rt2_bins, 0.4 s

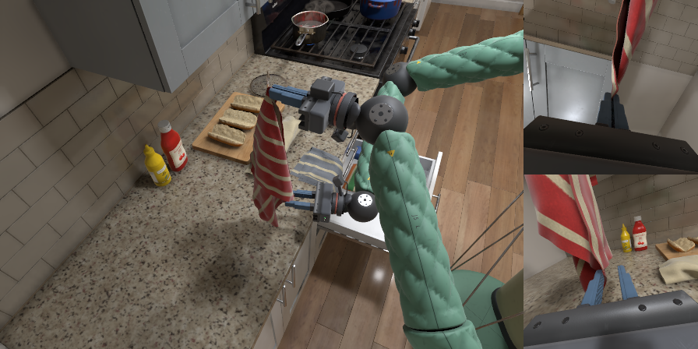R 830 -68 552, 99 -13 0, -13 -99 0, 26. L 848 -39 953, 90 -43 0, 43 90 0, 2. Base. Camera 805 517 1366, 11 -64 -76, -99 -7 -8

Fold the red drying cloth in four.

0 128 128 128 128 128 128 194 128 128 128 128 128 128 254 128 128 128
